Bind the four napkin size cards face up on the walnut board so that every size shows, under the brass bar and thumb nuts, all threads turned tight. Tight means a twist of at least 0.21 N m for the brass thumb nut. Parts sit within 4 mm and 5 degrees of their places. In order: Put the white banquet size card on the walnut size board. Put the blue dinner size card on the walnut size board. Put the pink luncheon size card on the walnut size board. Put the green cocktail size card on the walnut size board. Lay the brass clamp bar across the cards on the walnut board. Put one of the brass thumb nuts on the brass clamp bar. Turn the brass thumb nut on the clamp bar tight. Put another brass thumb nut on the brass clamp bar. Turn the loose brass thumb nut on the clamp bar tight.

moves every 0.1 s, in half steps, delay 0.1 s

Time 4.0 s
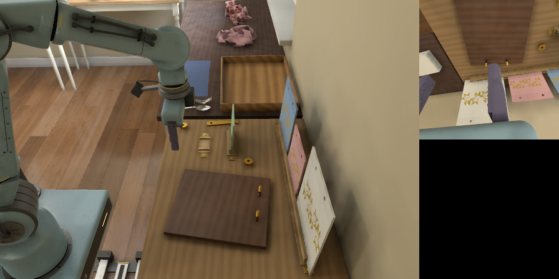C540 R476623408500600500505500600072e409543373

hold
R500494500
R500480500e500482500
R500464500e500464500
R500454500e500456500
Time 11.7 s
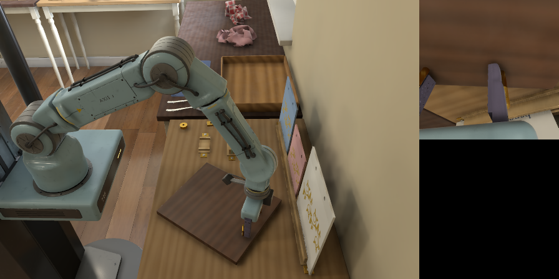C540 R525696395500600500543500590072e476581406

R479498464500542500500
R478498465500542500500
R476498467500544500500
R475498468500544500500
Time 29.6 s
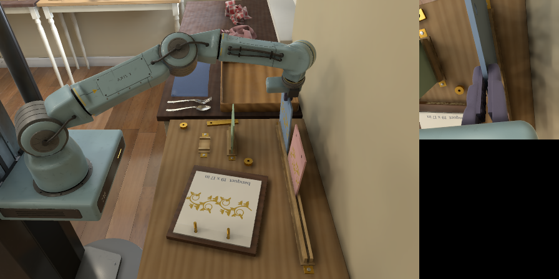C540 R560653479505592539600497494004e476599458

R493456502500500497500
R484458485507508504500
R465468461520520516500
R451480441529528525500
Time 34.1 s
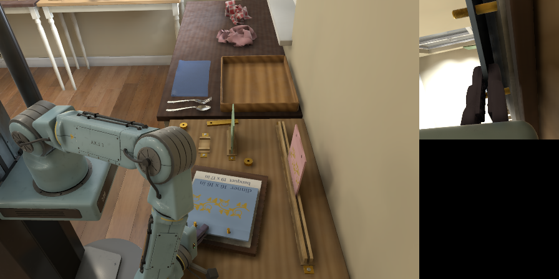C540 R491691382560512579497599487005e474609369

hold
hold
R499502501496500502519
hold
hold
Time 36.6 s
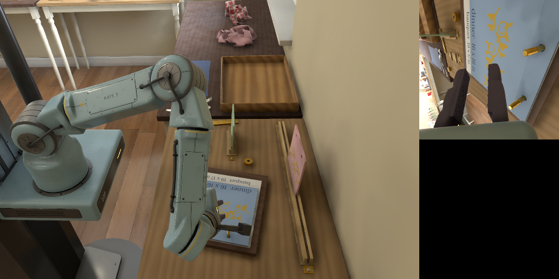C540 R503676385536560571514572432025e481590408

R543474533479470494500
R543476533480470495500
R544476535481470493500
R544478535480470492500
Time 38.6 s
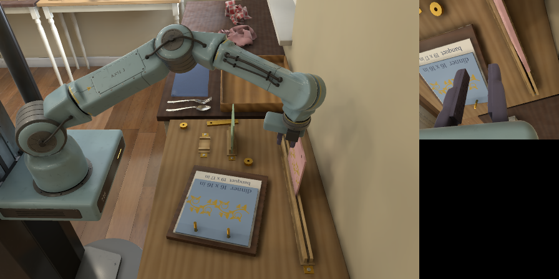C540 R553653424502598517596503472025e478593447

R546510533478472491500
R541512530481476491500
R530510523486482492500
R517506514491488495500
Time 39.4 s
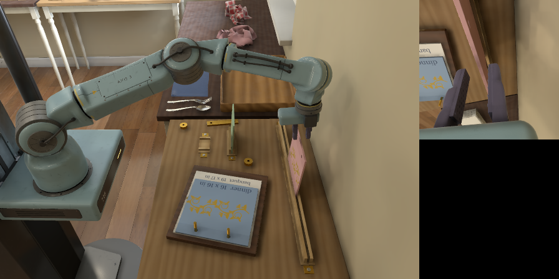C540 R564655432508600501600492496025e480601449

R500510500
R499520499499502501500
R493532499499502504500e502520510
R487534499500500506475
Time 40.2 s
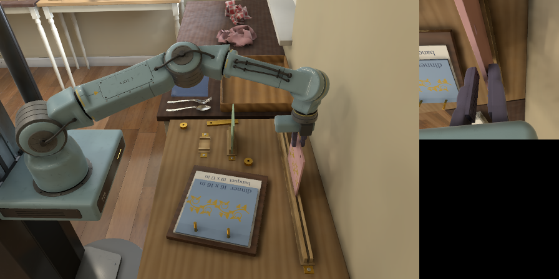C540 R560663432501600501600499495006e480604450

hold
hold
hold
R501498501
R501490501
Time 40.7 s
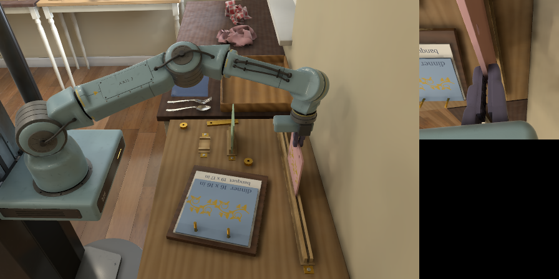C540 R559663432500600501600500495004e480604450

R500478500
R499462499
R497454497501502501500
R481460493513514507500
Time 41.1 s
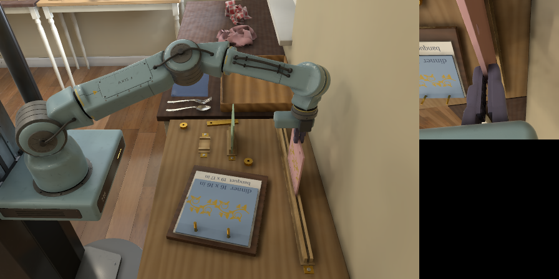C540 R559658432500600501600500495004e480602450

R464468488526528513500
R453478483532534519500
R451484482533534520500
R450492477535536522500
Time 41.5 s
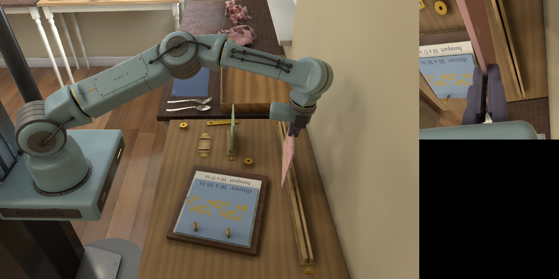C540 R553651429493598517597511479004e479594445

R450500472535538522500e501480470
R448508468536538523500e502486469
R448514465535536524500
R445522459535534524500
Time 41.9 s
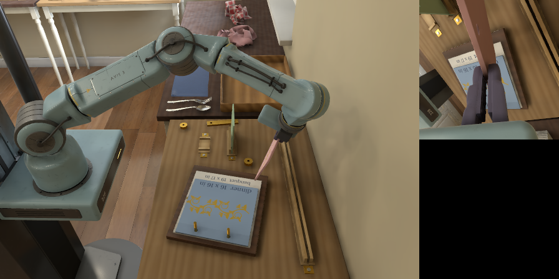C540 R540651423486587548582537457004e479588437

R445528454533534523500
R445532451532536524500
R443532449533536526500
R442536448533534526500
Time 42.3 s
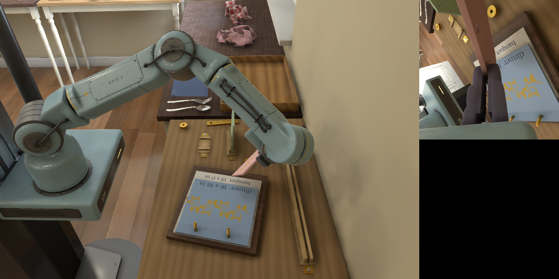C540 R530656414487571569564559451004e480588429

R439538445533534526500
R440542444532534524500
R440544444532534524500
R440546441533534523500
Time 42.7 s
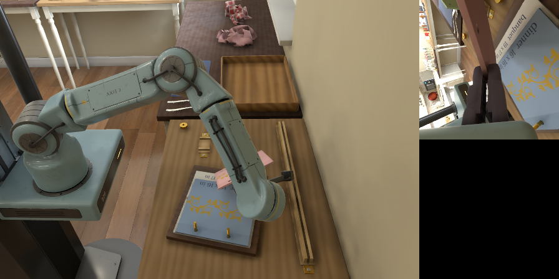C540 R515665401498547588534583456004e481592407

R440546441533534523500
R439548440532534524500
R440546441530532523500
R447540448526526519500
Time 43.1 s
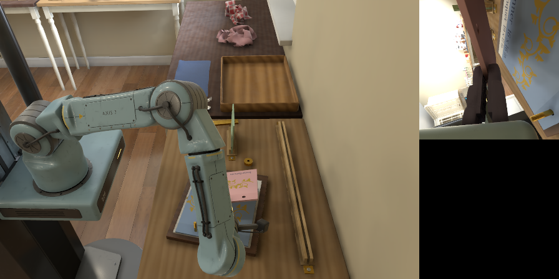C540 R504674390513528595511595471004e480598391

R459532459522520515500e475530419
R477524478512512508500
R490518490504504504500
R500510500
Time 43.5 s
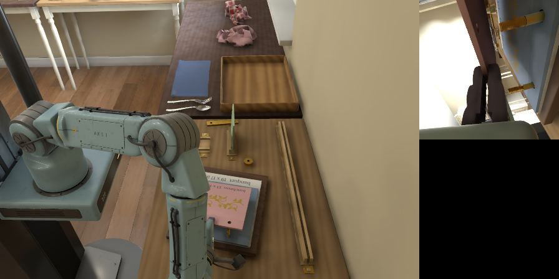C540 R495682381526514596496599486004e476606374

R500504500500500500500
hold
hold
hold
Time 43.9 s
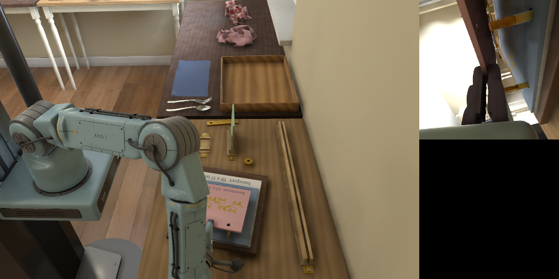C540 R495683381526514596496599486004e476606374

R500504497500498500500
R500510497
R500512497503498500500
R499510499
R500512500500500500500
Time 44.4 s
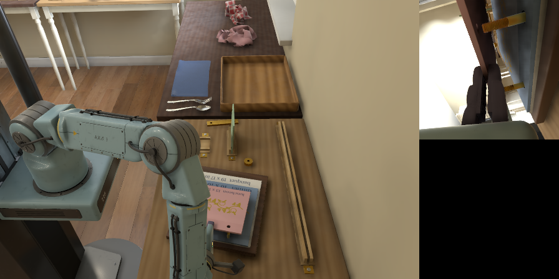C540 R495685380524514596496599487004e476608373

R501516501
R500520500
R500520500
R501518501
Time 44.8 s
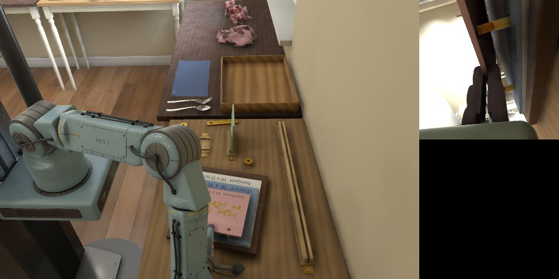C540 R495688380524514596496599487004e477611373

R500516503
R499512501
hold
hold
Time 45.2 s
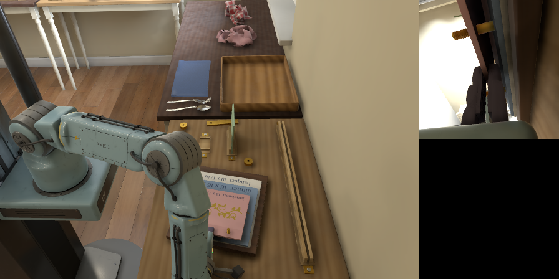C540 R495691380525512596497599488004e477615372

hold
R500500500497500500519
hold
hold
hold
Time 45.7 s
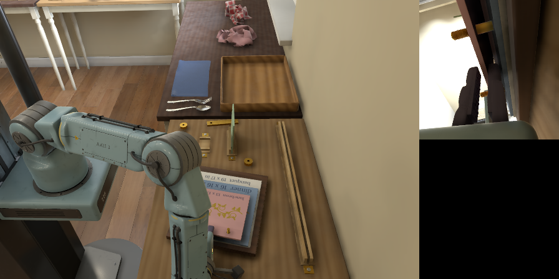C540 R494691380525513596497599488017e477615372

hold
hold
R500500497496500502500
R498500493489500503500
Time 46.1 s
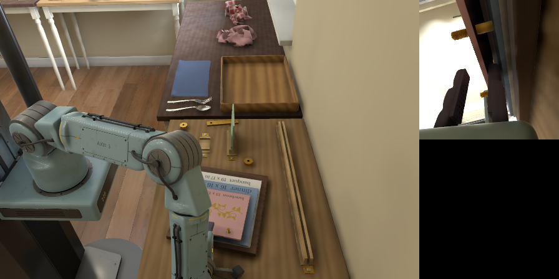C540 R495691380525514596496599487025e477614372

R497500486482500505500
R495500479478500506500
R494494478475500506500
R495484479472500507500
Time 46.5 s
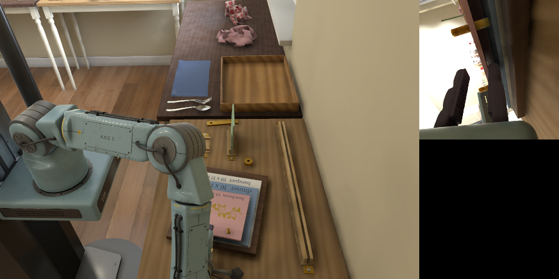C540 R494691377524528593492596473025e479612377

R497472486469498507500
R500462497468494505500
R506464520470488499500
R513472548477478492500e514470590
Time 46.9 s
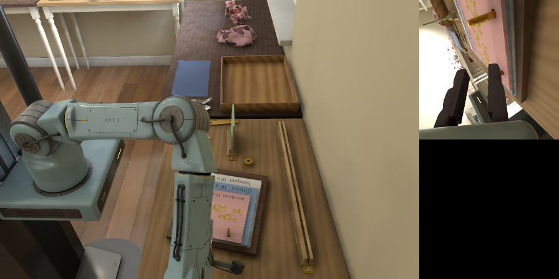C540 R493685375520550584490587451025e482605389

R516478567481470488500
R516480573481468488500
R518478572483468486500
R519478570483468486500
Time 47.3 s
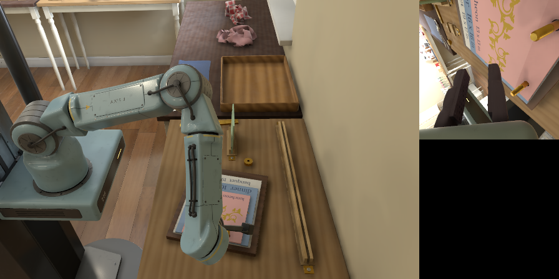C540 R496680389507561579510578438025e484598409

R521478572483468486500
R518478572483470486500
R519478573483470486500
R521480572483470486500
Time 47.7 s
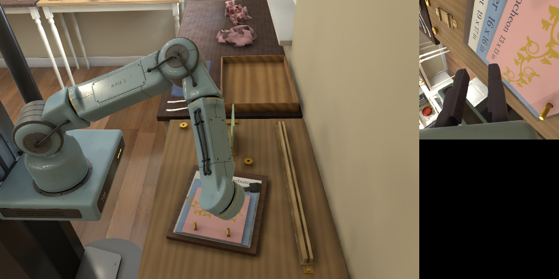C540 R501674407495572569536565433025e480590434

R518482572481470488500e472488594
R518482572483470486500e469492592
R518482572481470485500
R519482570481470485500
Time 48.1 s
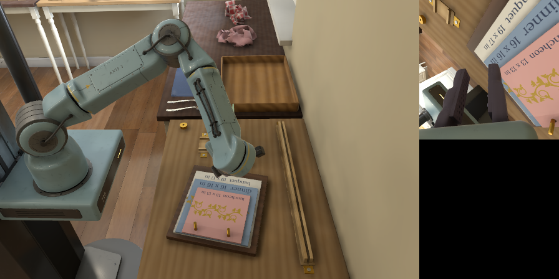C540 R504671421490581558555553435025e475589449

R518480572481470485500
R519480573481470485500
R518480572481470485500
R518478572481470485500e451502572
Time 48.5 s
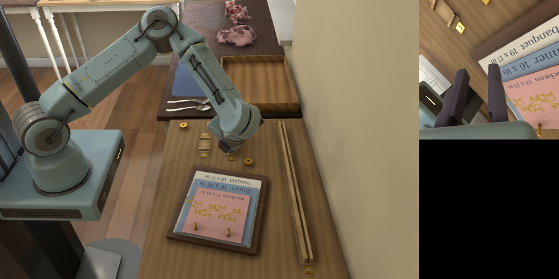C540 R508667437488590543574537444025e466586467

R518478572481470485500e451508569
R516482573481470485500
R518486574481472485500
R516490573481472485500
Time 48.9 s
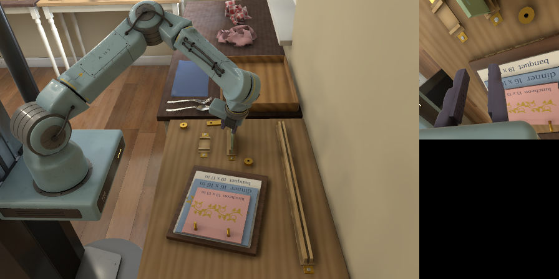C540 R513662454491597525590518460025e452588485

R516496573483470484500
R516502573481470482500
R515508572480472484500e458538551
R514512573481472485500e458542548
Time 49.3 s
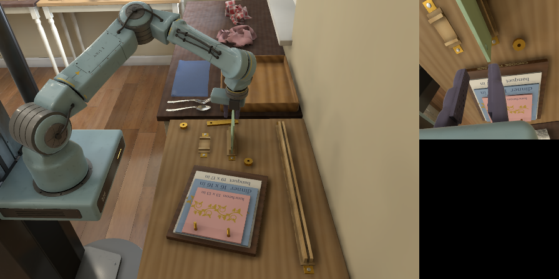C540 R516662468499599511597504478025e445591493

R510514562485476486500
R508512544488482489500
R505508524493490493500
R502504510
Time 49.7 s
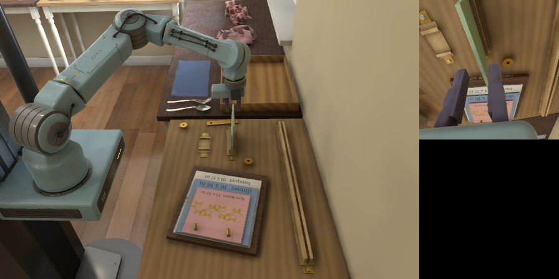C540 R518665480507600501600493494025e437599501

hold
hold
R499508499
R499520499
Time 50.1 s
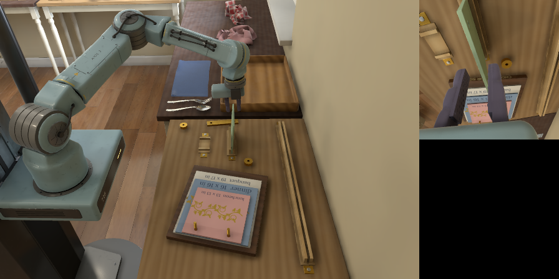C540 R518665481507600500600493494025e437600502

R496532499500500503500
R491538497499500507475
R483528498500500511500
R482512499502500510500
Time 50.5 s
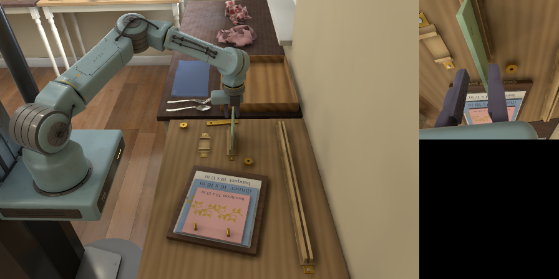C540 R516672480504600500600496494023e438603502

R487502499502500507500
hold
R500500500
hold
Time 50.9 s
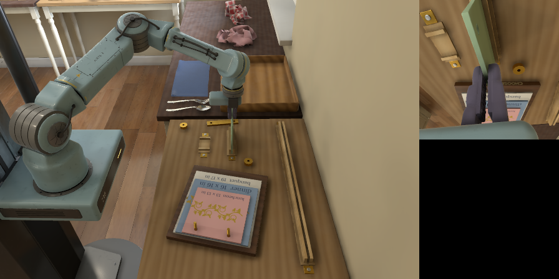C540 R514673480499600501600501494004e438602502

hold
R501498501
R500488500
R500476500
R500464500e494482497
R498456496501502501500e498476493
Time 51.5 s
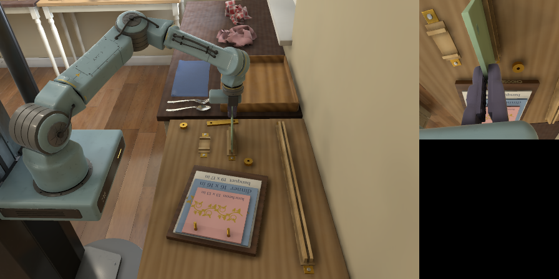C540 R514669480499600501600501494004e438599501

R492460471512514508500e513462477
R487470438520528516500
R485482423528536520500
R482490420529540522500
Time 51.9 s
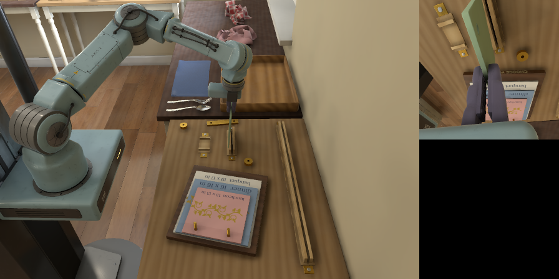C540 R512662474494599509598507484004e441592496

R482498420530540523500
R486506421532538522500
R489514421532538522500e566488422
R488518423532538522500e565496416
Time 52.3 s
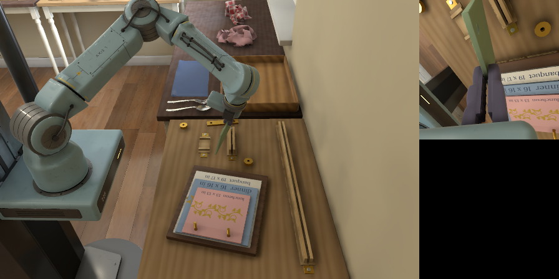C540 R509661456484592535587530460004e454584481

R486520421532538522500e564500409
R486520418533538523500
R486520418533538523500
R486520416533536523500
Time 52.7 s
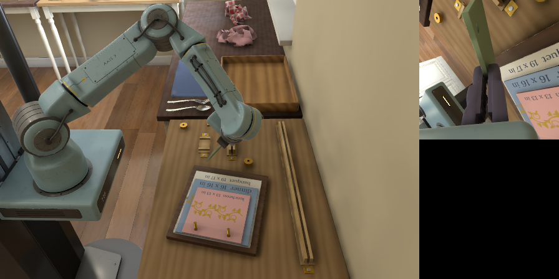C540 R506665439484578561566554448004e468584461

R485520414533536523500
R485524411533536523500
R483528410533536523500
R482530409535536522500
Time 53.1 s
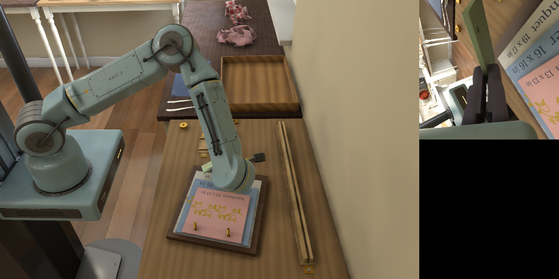C540 R503670420492557582539577450004e479587433

R480530407535534522500e517546362
R480530407535534519500
R479530409535532519500
R477526407535530519500
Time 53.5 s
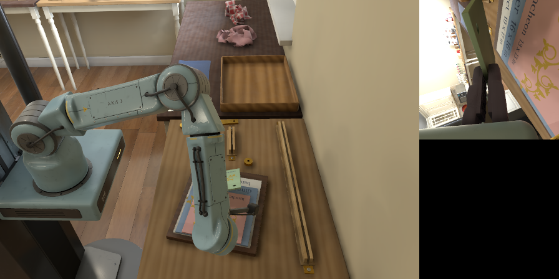C540 R499676400508533594514593466004e482596403

R479520417532524516500
R483516437524520512500e464528395
R490516464513512507500
R495514485504504501500
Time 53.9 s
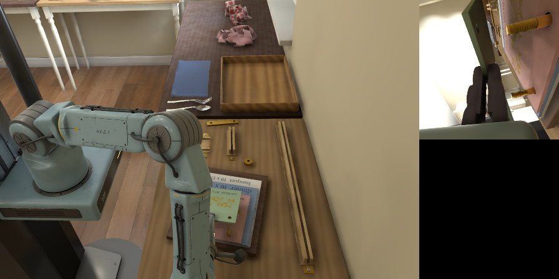C540 R495681382524513596498599487004e476605375

R500510497
hold
hold
hold
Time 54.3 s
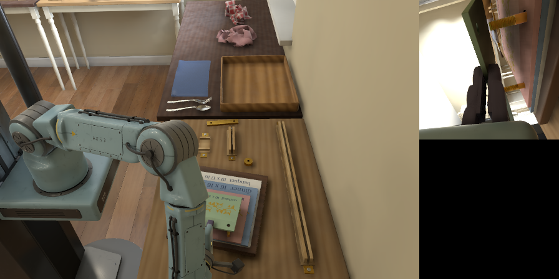C540 R495683380525511596497599489004e475607372

R501506501501500501500
R499510501
R499512501
R500512500
R500516500
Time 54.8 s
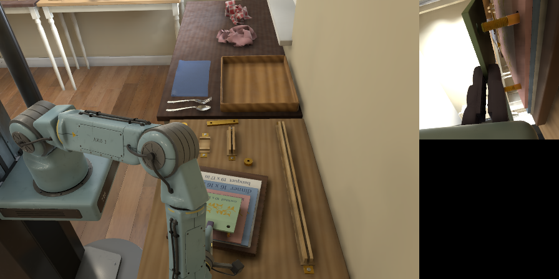C540 R494685380525511596496599490004e476609372

R500520500
R500520500
R501518501
R500512503
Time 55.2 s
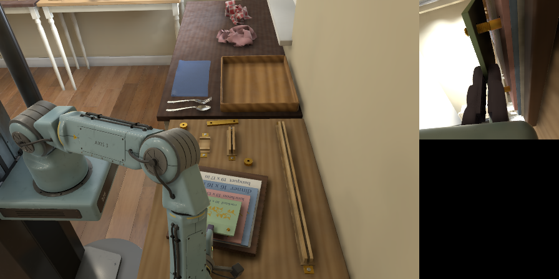C540 R495689380525510596496599490004e476613371

hold
hold
hold
R501500501500500500519
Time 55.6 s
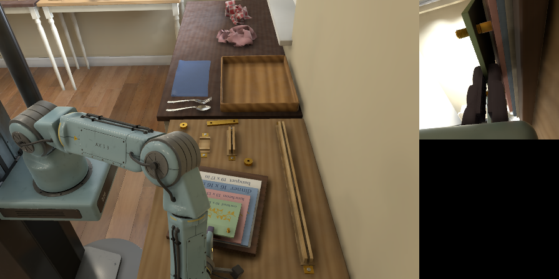C540 R494690380525510596497599490004e476614371

hold
hold
hold
hold
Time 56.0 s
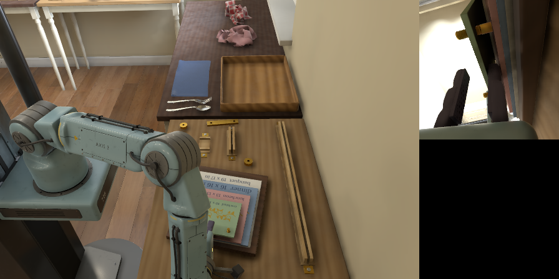C540 R495690381525510596497599490025e476614371

hold
R499500499496500502500
R497500494489500503500
R498498493482500505500
R498498490472500507500
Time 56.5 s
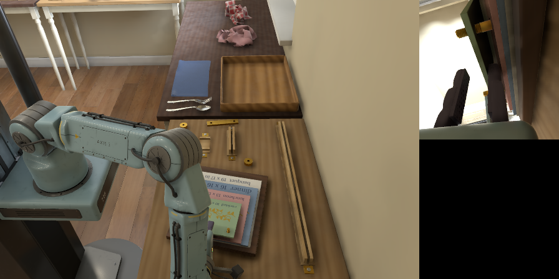C540 R494690380525516595495599485025e477613373

R498498493465500508500
R500498494464498510500
R501498499464498510500
R501500501464500510500
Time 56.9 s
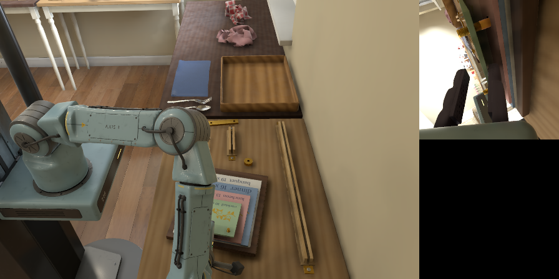C540 R494690378523541588489591460025e482609386

R500502503465500508500
R500502503466500510500e518514589
R501500501469500509500
R500502503478500506500
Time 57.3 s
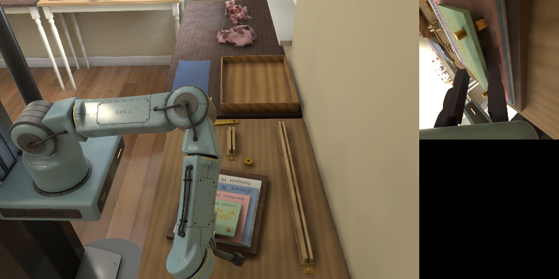C540 R494690378519565574483576438025e486609405

R500504503487500505500
R501506501
R500506494494500500500
R495502485487500502500
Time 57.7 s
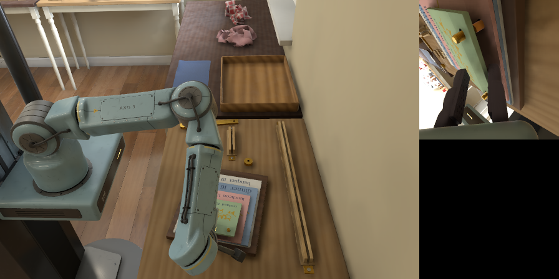C540 R494691378517572568480570431025e487612413

R494492480479500505500
R494480480472500509500
R499472501471498508500
R504472534476496505500
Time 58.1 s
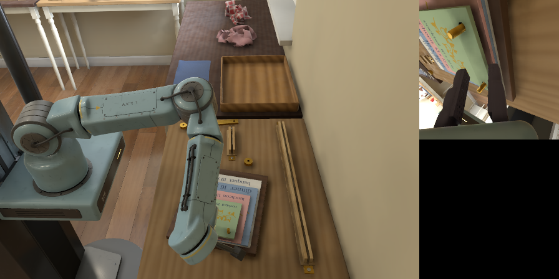C540 R493688374513583554478556420025e488613420

R508476565482496502500
R511482587484494502500
R512488599487492502500e470512623
R510496606490492502500e461522626
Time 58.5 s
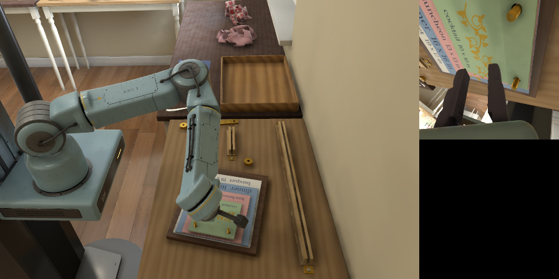C540 R495683390510590542480543412025e485613442

R509504604490492502505
R509510604489492500500
R509514604489492500512
R509516604490494502500
